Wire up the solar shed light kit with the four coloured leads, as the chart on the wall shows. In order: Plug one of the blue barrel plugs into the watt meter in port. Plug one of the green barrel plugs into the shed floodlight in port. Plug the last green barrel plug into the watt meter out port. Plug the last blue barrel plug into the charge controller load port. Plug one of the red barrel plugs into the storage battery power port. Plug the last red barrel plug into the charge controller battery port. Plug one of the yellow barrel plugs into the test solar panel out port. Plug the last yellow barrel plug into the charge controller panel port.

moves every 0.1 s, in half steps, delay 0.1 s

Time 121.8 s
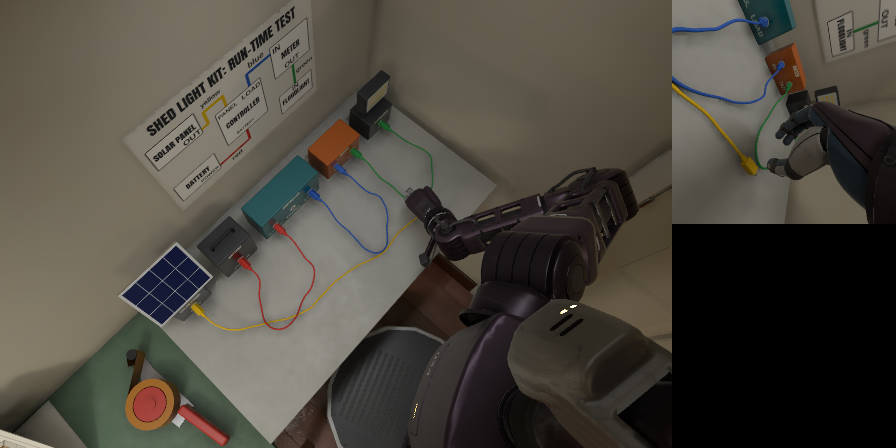C570 R550753348526587542430487570026t512520604i520559605m505559605r491534556l482533550e607674319

R519500508504494491500
R508500503
hold
hold
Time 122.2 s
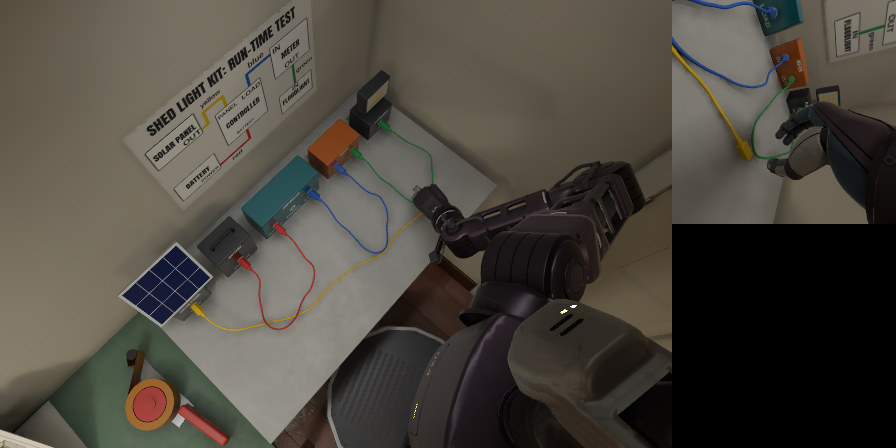C570 R554753350529584545426490567026t512520604i520559605m505559605r491534556l482533550e608671320

hold
hold
R496500499
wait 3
R498506496496502502500
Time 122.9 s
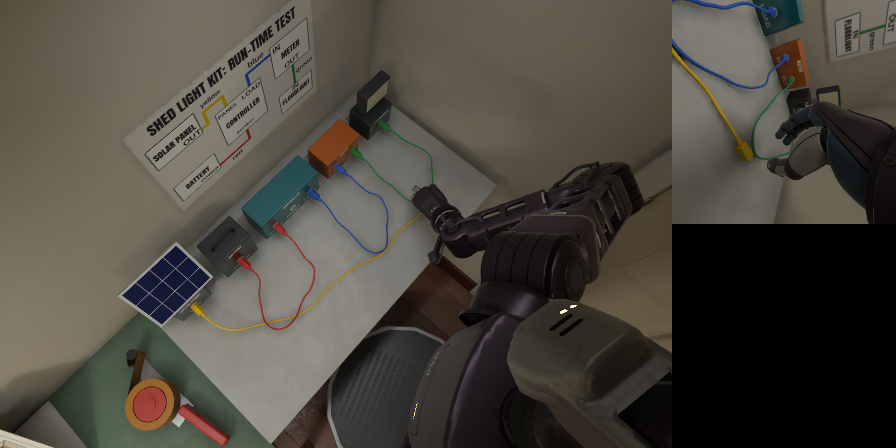C570 R553753350529584545427490567026t512520604i520559605m505559605r491534556l482533550e608672320

R498514496492506504500
R498524499490510508500
R498532499487510508500
R499538497487510508500
